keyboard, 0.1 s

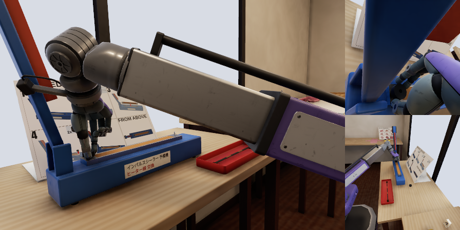R -196 141 486, 1 100 0, -18 0 98, 27, tips 13 27 122, 25 69 123, 6 69 122, -8 31 75, -18 31 67. Base. Camera 236, 0 13 99, 100 4 0

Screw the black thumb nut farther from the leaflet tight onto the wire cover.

> s1 q8 x1
